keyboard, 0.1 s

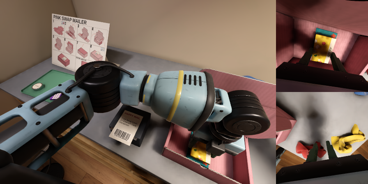R 504 298 114, 3 100 7, 91 -6 42, 28. L 212 418 144, -1 100 0, 90 1 -44, 59. Base. Head 14 46. Camera 460, 0 72 70, 100 0 0

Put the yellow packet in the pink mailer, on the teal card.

L> f4 x2
